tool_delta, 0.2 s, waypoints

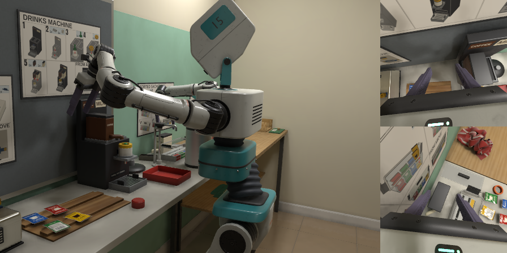R -136 339 2071, 9 87 49, 98 0 -19, 82. L -437 167 1323, -45 86 22, 43 0 90, 76. Base. Camera 508, 1 16 99, 100 -4 0

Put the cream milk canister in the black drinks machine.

R499498505500500500501 L500500500 B500500500
